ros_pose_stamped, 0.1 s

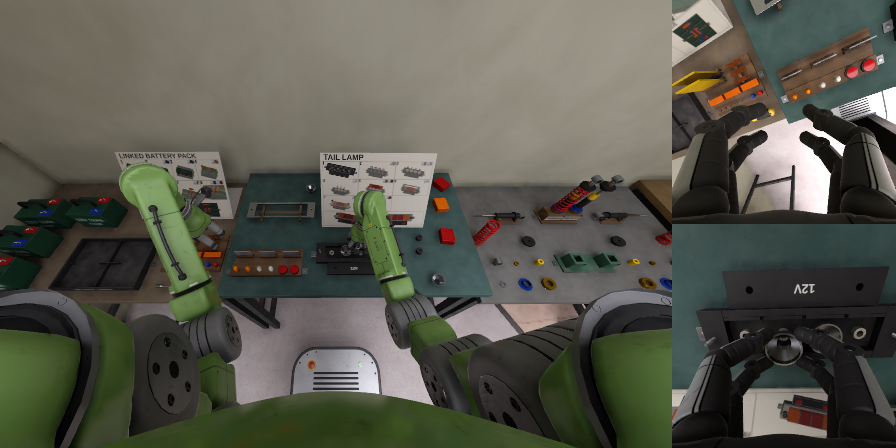R 497 -94 57, -1 0 -100, 0 100 0, 21, tips 19 -18 146, 18 19 146, -18 21 146, -18 -20 146. L 433 366 248, 14 7 -99, -42 -90 -12, 40, tips 18 28 146, 18 -28 146, -18 -28 146, -18 28 146. Base. Head 0 57. Camera 104 1 821, 54 0 -84, 0 -100 0
right_pose: {position: {x: 0.4965, y: -0.0945, z: 0.0567}, orientation: {x: 0.001, y: -1.000, z: 0.000, w: 0.003}}
right_gripper: {position: 0.0209}
right_thumb: {thumb_x: 0.0191, thumb_y: -0.0178, thumb_z: 0.1461}
right_index: {index_x: 0.0184, index_y: 0.0191, index_z: 0.1462}
right_middle: {middle_x: -0.0184, middle_y: 0.0208, middle_z: 0.1462}
right_ring: {ring_x: -0.0184, ring_y: -0.0200, ring_z: 0.1464}
left_pose: {position: {x: 0.4334, y: 0.3659, z: 0.2483}, orientation: {x: -0.972, y: 0.220, z: -0.060, w: 0.047}}
left_gripper: {position: 0.0396}
left_thumb: {thumb_x: 0.0184, thumb_y: 0.0280, thumb_z: 0.1464}
left_index: {index_x: 0.0184, index_y: -0.0276, index_z: 0.1464}
left_middle: {middle_x: -0.0184, middle_y: -0.0276, middle_z: 0.1464}
left_ring: {ring_x: -0.0184, ring_y: 0.0276, ring_z: 0.1464}
base: {forward: 0.0000, left: 0.0000, turn_left: 0.000}
head: {pan: -0.001, tilt: 0.993}

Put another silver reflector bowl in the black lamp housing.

right_pose: {position: {x: 0.4965, y: -0.0951, z: 0.0551}, orientation: {x: 0.001, y: -1.000, z: -0.001, w: 0.002}}
right_gripper: {position: 0.0054}
right_thumb: {thumb_x: 0.0177, thumb_y: -0.0093, thumb_z: 0.1431}
right_index: {index_x: 0.0194, index_y: 0.0031, index_z: 0.1402}
right_middle: {middle_x: -0.0174, middle_y: 0.0039, middle_z: 0.1403}
right_ring: {ring_x: -0.0174, ring_y: -0.0030, ring_z: 0.1394}
left_pose: {position: {x: 0.4332, y: 0.3656, z: 0.2485}, orientation: {x: -0.972, y: 0.220, z: -0.060, w: 0.048}}
left_gripper: {position: 0.0400}
left_thumb: {thumb_x: 0.0184, thumb_y: 0.0276, thumb_z: 0.1465}
left_index: {index_x: 0.0184, index_y: -0.0280, index_z: 0.1464}
left_middle: {middle_x: -0.0184, middle_y: -0.0280, middle_z: 0.1464}
left_ring: {ring_x: -0.0184, ring_y: 0.0280, ring_z: 0.1464}
base: {forward: 0.0001, left: 0.0000, turn_left: 0.000}
head: {pan: 0.000, tilt: 0.991}
